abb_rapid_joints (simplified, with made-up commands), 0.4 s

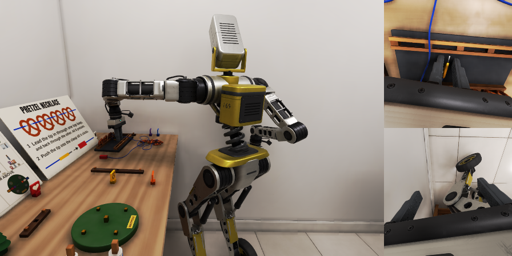R joints -57 0 19 135 15 -79 94, 80 -302 661, 0 -2 -100, -96 30 0, 110. L joints 89 60 -109 77 100 -74 61, 468 397 806, -7 -8 -99, -73 69 0, 18. Torso joints 364. Base. Camera -709 678 1208, 80 -53 -27, -54 -84 4
T_ROB_R: MoveAbsJ [-57.4,0.2,18.8,134.9,15.2,-79.4,94.1], v10, fine, tool0;
T_ROB_R: g_MoveTo 110.0;
T_ROB_L: MoveAbsJ [89.0,59.7,-108.9,76.6,99.9,-73.6,61.0], v10, fine, tool0;
T_ROB_L: g_MoveTo 17.6;
Set_torso [363.7];
Set_base [0.0,0.0,0.0];

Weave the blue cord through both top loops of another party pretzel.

T_ROB_L: MoveAbsJ [89.1,59.8,-109.0,76.4,98.4,-72.6,61.2], v20, fine, tool0;
Set_base [0.1,0.0,0.0];
